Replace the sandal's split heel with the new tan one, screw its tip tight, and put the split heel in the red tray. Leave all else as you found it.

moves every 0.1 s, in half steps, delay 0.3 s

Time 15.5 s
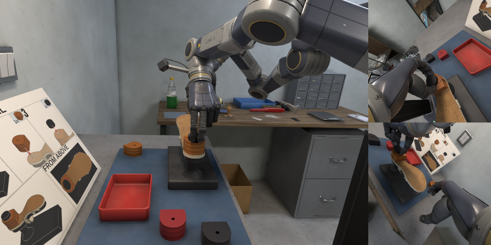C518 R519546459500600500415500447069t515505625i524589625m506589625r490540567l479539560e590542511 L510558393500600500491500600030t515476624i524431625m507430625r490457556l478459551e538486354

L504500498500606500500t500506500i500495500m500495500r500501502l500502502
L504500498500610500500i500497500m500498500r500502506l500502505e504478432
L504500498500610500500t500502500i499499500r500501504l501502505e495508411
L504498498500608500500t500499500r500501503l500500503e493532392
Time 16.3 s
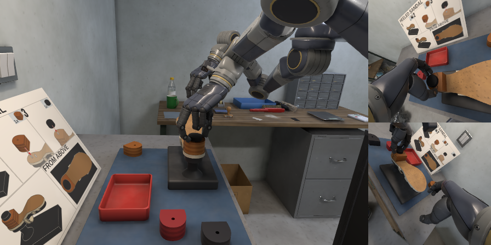C518 R519547459500600500415500447069t515505625i524589625m506589625r490540567l479539560e590542511 L510558393500600500594500535043t515483624i524425625m507424625r490459561l478461556e540483325

L502500497502592501500r500499501e530528419
L501500498501578498500r500499501
L500500497501572498500l500500501
L500500500503572500500
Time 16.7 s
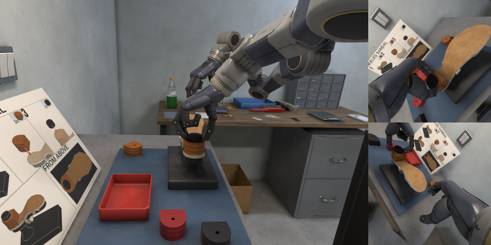C518 R520546459500600500415500447069t515505625i524589625m506589625r490540567l479539560e590542511 L510557393500600499594500466043t515483624i523425625m507424625r490461565l479461558e544487308

L500498500503572500500
L501498498500572500500e496554492
L502500497500576500500e488550511
L501500498500584500500
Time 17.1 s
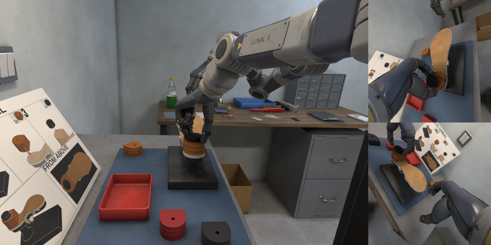C518 R519547459500600500415500447069t515505625i524589625m506589625r490540567l479539560e590542511 L510558393500600500560500420043t515483624i523425625m507424625r490460566l479461560e548494297

L503500500500592500500
L503500500500600500500e463534567
L503500500500608500500
L503498500499610502500e459500606
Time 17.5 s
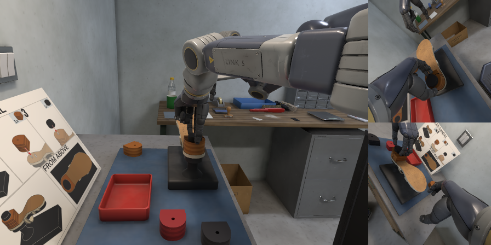C518 R519546459500600500415500447069t515505625i524589625m506589625r490540567l479539560e590542511 L510557393500600500497500400043t515483624i523425625m507424625r490460566l479461560e544510302

L503498500499592502500t500495500i500504500m500504500
L503500500499550502500
Li500504500m500504500
L502498494499498502500t500501500i500504500m500504500
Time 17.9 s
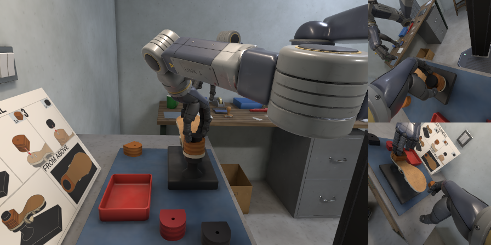C518 R519546459500600500415500447069t515505625i524589625m506589625r490540567l479539560e591541510 L510557393500600500427501431043t515482624i523425625m507425625r490460566l479461560e536511321

Li500504500m500504500
L501498498500496500500t501500500i500499500m499500500
L501500498500480500500t501493499i500501499m499502499r500500499l500500499
L500500497500440500500t501488498i499504499m500505498r500500497l500500497e518504439
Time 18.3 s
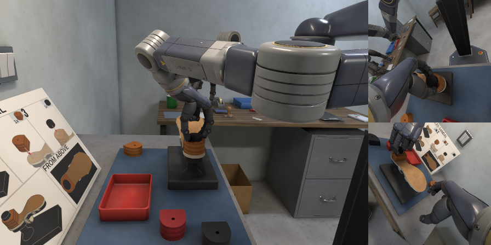C518 R519547459500600500415500447069t515505625i524589625m506589625r490540567l479539560e591541510 L510558393500600500419500441035t515479624i523429625m507429625r490460566l479461560e535511323

L501500496500404500500t501486497i499506499m500506498l501500497e531498407
L503498495500390500500m500506498r500500497
L505496496502394501500i499508499m500507498r500500497l501499497e540474416
L503496500502404501500m500508498e535444439
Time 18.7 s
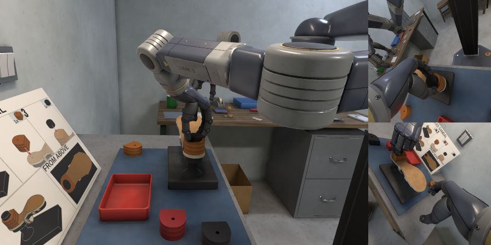C518 R519547459500600499415500447069t515505625i524589625m506589625r490540567l479539560e591541510 L510558393500600500434500425032t515477624i524429625m506430625r490460565l479461558e537512317

L503498500502412501500t503489498r500500497l500500498e528422464
L504498498502420501500r500500497l500500498
L504496498502428501500
L504498498500432500500
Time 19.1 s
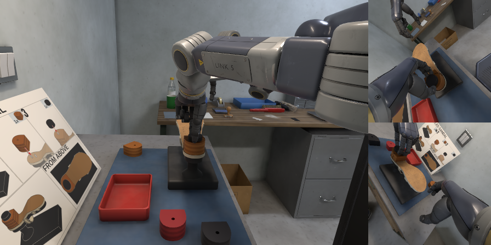C518 R519546459500600500415500447069t515505625i524589625m506589625r490540567l479539560e590542511 L510558393500600499505499400031t514476624i524430625m506430625r491460561l479460555e545505299

L504498498500432500500r499499499l500499498e500448524
L504498498500430500500e486496527
L503498500499428502500e473534525
L503498500499418502500t503488498r500499499l500499499e463540542
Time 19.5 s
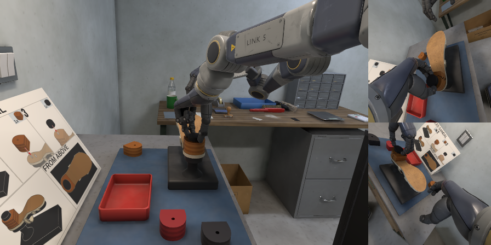C518 R519547459500600500415500447069t515505625i524589625m506589625r490540567l479539560e590542511 L510558393501600500558499419031t515476624i524430625m506430625r491460558l479460553e549487299

L501498498499404502500
L503498500499394502500e460494599
L502498501499390502500m500506498r500498499e465492612
L500498500499388502500e474494614
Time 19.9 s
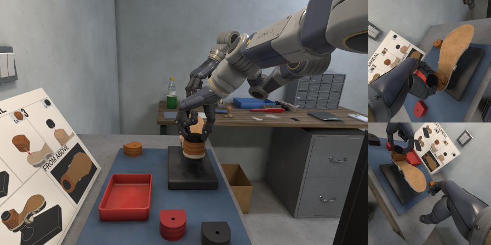C518 R519546459500600500415500447069t515505625i524589625m506589625r490540567l479539560e590542511 L510558393501600500596499471031t515477624i524430625m506431625r490459557l478459551e542491310

L501498498497388500500e482504609
L501498498497390500500e495490601
L502498497498390499500e505476597
L502498497498388499500e512474587
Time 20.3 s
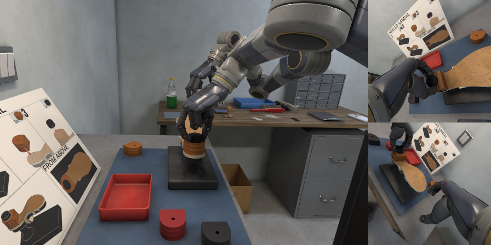C518 R520546459500600500415500447069t515505625i524589625m506589625r490540567l479539560e590542511 L510557393500600501586499551031t515477624i524431625m506431625r490457556l478458551e536490333

R502498497 L501498498498388499500e513486578
L501496498497410500500
L501496498498454499500
L502498497500488500500
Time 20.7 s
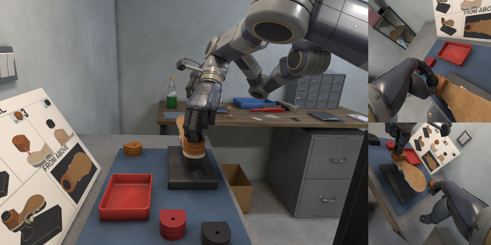C518 R520546459500600500415500447069t515505625i524589625m506589625r490540567l479539560e590542511 L510558393500600501531499595031t515477624i524431625m506431625r490457556l478458551e537486347

hold
hold
Lt502492499i500503499m500503499
L501498498500502497500t500499500i500501500m500501500
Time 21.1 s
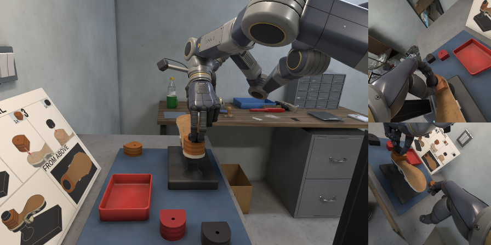C518 R519546459500600500415500447069t515505625i524589625m506589625r490540567l479539560e590542511 L510558393500600500490500599031t514477624i523431625m506431625r490457556l478458551e538487353

L501498498500504500500t500501500i500499500m500499500
L502498497500512500500t500502500i500497500m500497500e503490502
L502498497500550500500t500504500i500496500m500496500
L503498500500588500500t501504500i500495500m500495500r500501502l500501501e507462469
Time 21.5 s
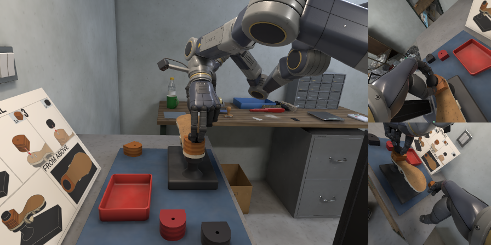C518 R519546459500600500415500447069t515505625i524589625m506589625r490540567l479539560e590542511 L510557393500600500491500600033t514478624i524430625m506430625r490457556l478458551e538487353

L504498498500606500500t501503500r500502504l500501503
L505500496500610500500t501501500r500503505l501502506e504478432
L504500498500610500500t501499500r500501506e496508412
L501500498500608500500e493530395
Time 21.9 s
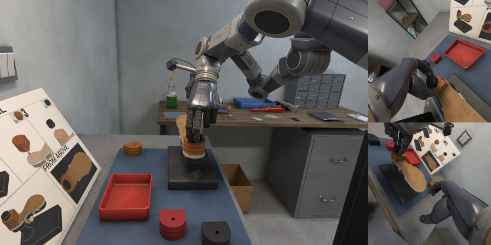C518 R519546459500600499415500447069t515505625i524589625m506589625r490540567l479539560e590541511 L510557393500600500537500593042t514482624i524426625m506425625r490458557l478459551e539479347

L501498498500608500500r500500504l500500502
L503498500503608500500l500500502
L504498498503606500500e532508393
L504500498500602500500r500500501l500500502
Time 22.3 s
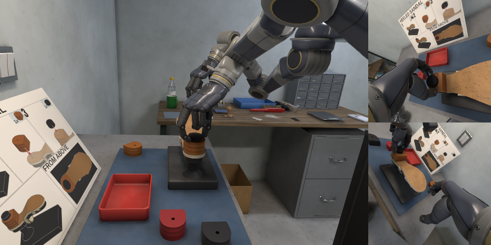C518 R520546459500600500415500447069t515505625i524589625m506589625r490540567l479539560e590542511 L510557393500600499590500545043t515482624i524425625m506424625r490459563l479461557e539482331

L502500497500592500500e530520423
L501500498503578500500
L500500497503570500500
L500500497501568498500
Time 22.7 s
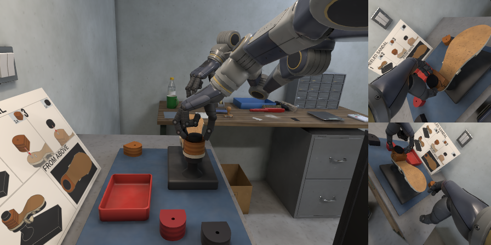C518 R520546459500600500415500447069t515505625i524589625m506589625r490540567l479539560e590542511 L510557393500600499594500466042t515482624i524425625m506424625r490460565l479461559e545484309

L498498499500568500500
L501498498502570501500
L502500497500574500500
L501500498500582500500
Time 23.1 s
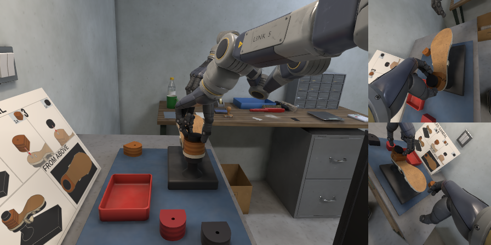C518 R519546459500600500415500447069t515505625i524589625m506589625r490540567l479539560e590542511 L510557393500600500556499417042t515482624i524425625m506424625r490460566l478461560e548495297

L503500500500590500500
L503500500500598500500e463540567
L503500500500606500500
L503500500499610502500e458498600
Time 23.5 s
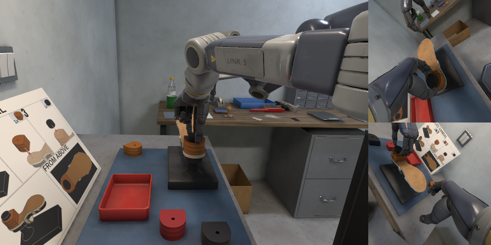C518 R519546459500600500415500447069t515505625i524589625m506589625r490540567l479539560e590542511 L510557393500600500501500400042t515482624i524425625m506424625r490460566l478461560e544511301

L503498500499600502500t500495500i500505500m500505500
L501496498500558500500
Lt500495500i500505500m500505500
Lt500501500i500505500m500505500
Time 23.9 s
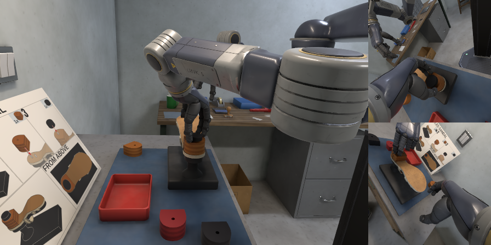C518 R519546459500600500415500447069t515505625i524589625m506589625r490540567l479539560e590542511 L510558393500600500437501423042t515482624i524425625m506424625r490460566l478461560e538513315

L502500497499498502500t500497500i500502500m500501500
Lt501491498i499503499m500503498r500500498l500500498
L501500498499486502500t501486497i499506498m500505498r500500497l501500497
L501500498499446502500t501486497i499507498m500506498e514502449
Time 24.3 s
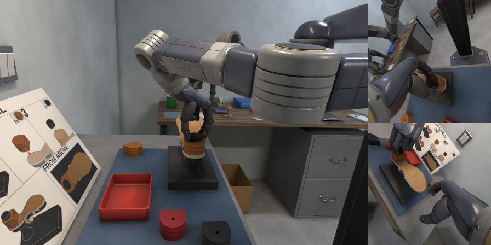C518 R520546459500600500415500447069t515505625i524589625m506589625r490540567l479539560e590542511 L510557393501600501419501441034t515479625i524430626m506430626r490460566l478461560e535512323

L502498497499408502500t501486497i499508498m500507498r500500497l501499497
L503498495502394501500r500500497e538496404
L502498497502394501500l500500498
L501498498502402501500m500508498r500500497l500500498e537452433
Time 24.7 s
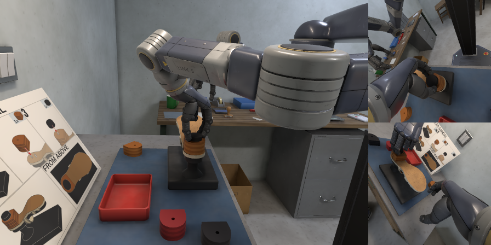C518 R519546459500600499415500447069t515505625i524589625m506589625r490540567l479539560e590542511 L510558393500600499431500427031t515477624i524430625m506430625r490460563l479461557e537512318

L501498498502410501500e531428453
L501498498503418500500r500499497l500499498
L501496498502426501500e516416499
L501498498500432500500
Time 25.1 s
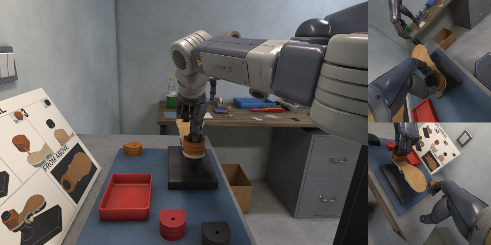C518 R520546459500600500415500447069t515505625i524589625m506589625r490540567l479539560e590542511 L510558393500600499502499400031t515476624i524430625m506430625r491460560l479460554e545507300

L502498497500432500500m499507498r499499499l500499498e501446523
L504498498500430500500e488492521
L502498497500428500500e475532524
L501498498502420501500r500499499e466542537
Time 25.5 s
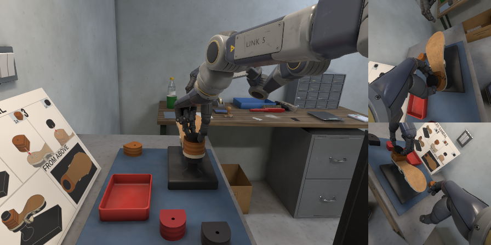C518 R520546459500600500415500447069t515505625i524589625m506589625r490540567l479539560e590542511 L510557393500600499561499421031t515476624i524431625m507430625r491459557l479459552e549488300

L501498498502406501500
L501498498500394500500
L501498498500390500500e464490607
L501498498499390502500e473486611
